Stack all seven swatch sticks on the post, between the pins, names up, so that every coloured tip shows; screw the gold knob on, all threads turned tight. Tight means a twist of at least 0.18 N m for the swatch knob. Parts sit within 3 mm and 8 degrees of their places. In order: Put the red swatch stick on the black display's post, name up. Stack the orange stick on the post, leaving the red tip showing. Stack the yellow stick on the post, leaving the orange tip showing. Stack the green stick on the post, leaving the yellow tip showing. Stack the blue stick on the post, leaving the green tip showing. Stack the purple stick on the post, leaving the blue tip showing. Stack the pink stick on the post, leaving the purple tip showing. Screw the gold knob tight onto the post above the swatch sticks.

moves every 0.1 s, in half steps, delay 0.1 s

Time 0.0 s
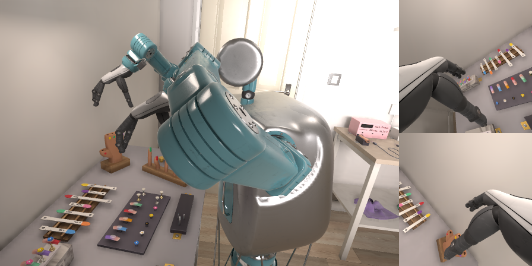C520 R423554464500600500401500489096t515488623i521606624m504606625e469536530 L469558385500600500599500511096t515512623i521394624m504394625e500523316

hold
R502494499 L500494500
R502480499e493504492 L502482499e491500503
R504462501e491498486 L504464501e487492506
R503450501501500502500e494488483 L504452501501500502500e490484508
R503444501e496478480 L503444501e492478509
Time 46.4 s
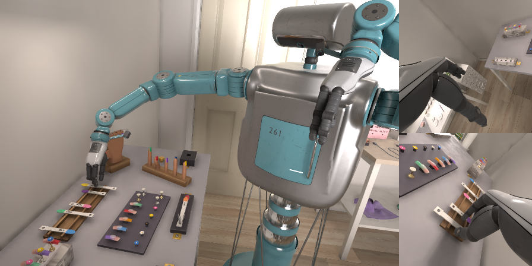C520 R414621442500600500490500401011t515528625i515565625m507544574e463543506 L559533365500600500563500578096t515512623i521394624m504394625e624512338

R500518500
R500510500
hold
hold
Rt500503500i500498500
Rt500505499i500496499
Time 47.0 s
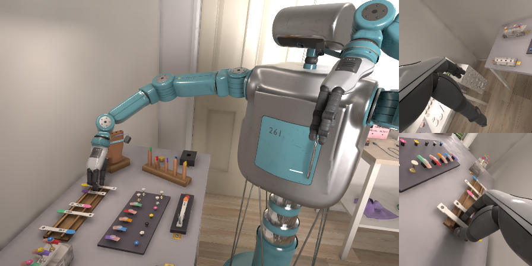C520 R414625442500600499490499401011t515528625i515565625m507544574e463544506 L559533365500600500563500578096t515512623i521394624m504394625e624512338

Rt500503500i500498500
Rt500505500i501495500
hold
Rt500504500i501495500
Rt500505500i500495500
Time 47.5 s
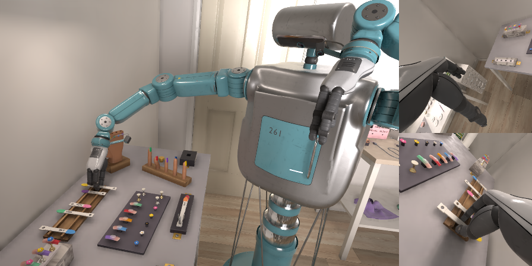C520 R414625442500600499490499401002t515534625i516559626m507544574e463544506 L559533365500600500563500578096t515512623i521394624m504394625e624512338

Rt500501499i500499499
Rt500505498i500495498m500500499
Rt500508497i501493497m500500497
hold
Rt501507498m500500497
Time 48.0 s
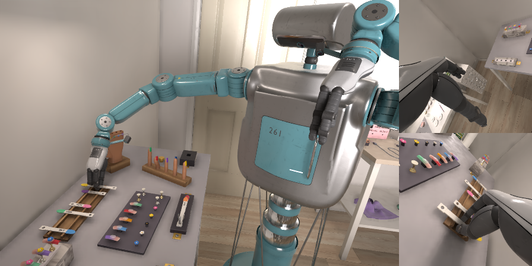C520 R414625442500600499490499401001t515536624i516558625m507544571e463544506 L559533365500600500563500578096t515512623i521394624m504394625e624512338

Rm500500497
Rm500500497
Rm500500497
R500498500
R500492500m500500497
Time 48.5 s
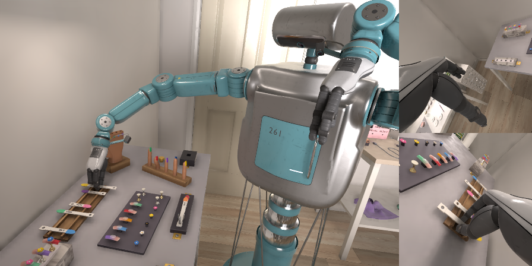C520 R414625442500600499490499401001t515536624i516558625m507544568e463544506 L559533365500600500563500578096t515512623i521394624m504394625e624512338

R500482500503500501500
R502466499503502501500
R507452496500504500500m500500497
R524450490500514500500
R544454485502526499500
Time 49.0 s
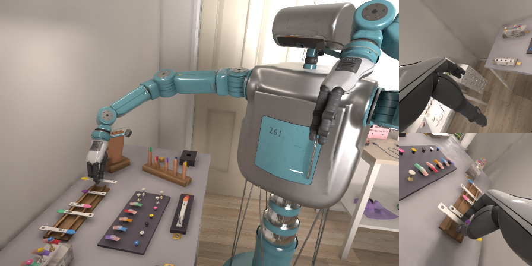C520 R416615441499600501485501401001t515536624i516558625m507544564e464539511 L559533365501600500563500578096t515512623i521394624m504394625e624512338

R557468481500534500500
R562484477497536499500
R564496477499536498500
R562500477499536498500
R562500477500538500500
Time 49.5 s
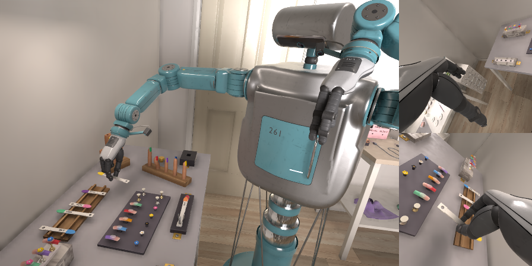C520 R430611437500600501458501409001t515536624i516558625m507544563e467535519 L559533365501600500563500578096t515512623i521394624m504394625e624512338

R562500477500538500500
R559500476498538501500e493500485
R559500476498538501500e489500474
R559498476500538500500e485502469
R560500478500538500500
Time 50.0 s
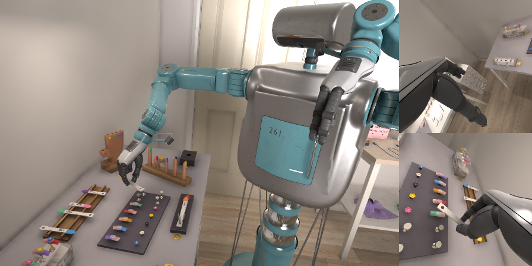C520 R448611430500600501428500431001t515536624i516558625m507544563e465535515 L559533365500600500563500578096t515512623i521394624m504394625e624511338

R560500478500538500500
R560500478499538498500
R562500477499536498500
R562500477500536500500
R562500477500538500500
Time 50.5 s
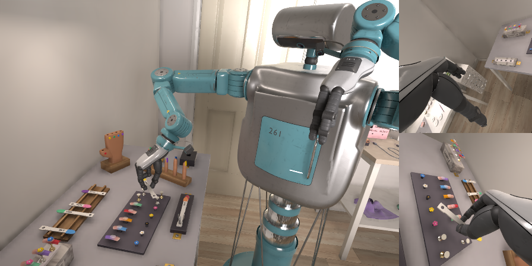C520 R465611424500600500409500459001t515536624i516558625m507544563e461539499 L559533365500600500563500578096t515512623i521394624m504394625e624512338

R562502477500538500500e494518407
R562502477500536500500
R560500478502536499500
R560504478502538499500
R560508478500536500500
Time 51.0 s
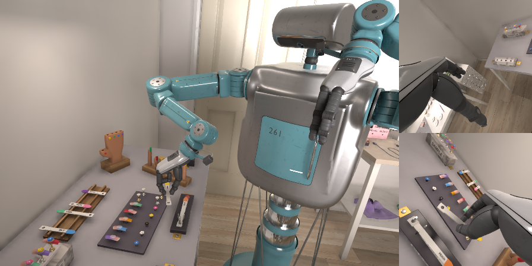C520 R481611418500600500400500492001t515536624i516558625m507544563e462546475 L559533365501600500563500578096t515512623i521394624m504394625e624512338

R552514480500532500500e523530425
R542520486500526500500e523518437
R525520492500516500500e516506459
R511518496e508500478
hold
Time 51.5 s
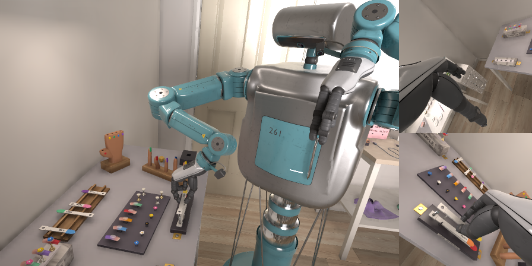C520 R490615415500600500401500511001t515536624i516558625m507544563e466550462 L559533365500600500563500578096t515512623i521394624m504394625e624511338

R500504500500500500500
hold
R500500500
hold
R499502498
R501508497
R502512499
R500512500
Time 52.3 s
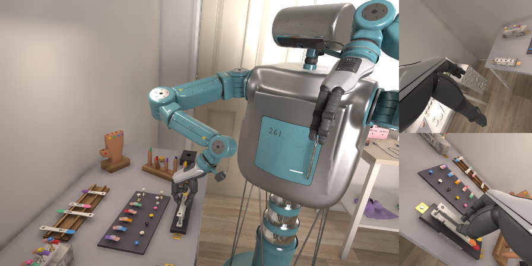C520 R491617415500600500401500511001t515536624i516558625m507544563e467551461 L559533365500600500563500578096t515512623i521394624m504394625e624512338

R500510500
R500510500
R500512500
R500510500
R500506500
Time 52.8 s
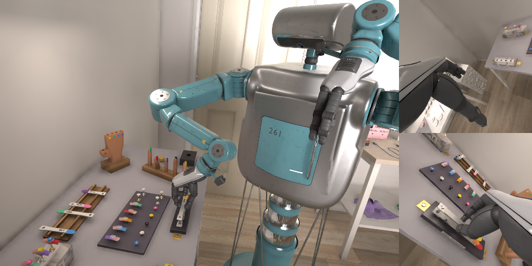C520 R491620415500600500401500511001t515536624i516558625m507544563e467553461 L559533365500600500563500578096t515512623i521394624m504394625e624512338

hold
hold
hold
R502504499
R503508501
R501512502
